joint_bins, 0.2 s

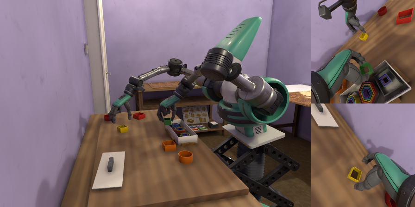R joints 133 41 -124 87 99 -42 21, 659 -164 915, 1 0 -100, 92 39 1, 80, tips 15 -1 125, 24 95 125, 7 95 125, -10 40 66, -22 39 59. L joints 139 13 -107 119 77 -71 103, 424 -85 920, 2 -2 -100, -99 13 -2, 32, tips 14 -20 124, 24 -67 125, 6 -68 126, -10 -43 56, -22 -42 51. Torso joints 155. Base. Camera 681 980 1282, -18 -95 -24, -98 19 -3

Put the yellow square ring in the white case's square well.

128 128 128 128 128 128 128 214 128 128 128 128 128 128 128 128 128 128 128 128 128 128 128 133 110 137 131 139 109 163 45 128 128 128 128 128 128 128 128 128 128 128 128 128 128 128 128 128 128 128
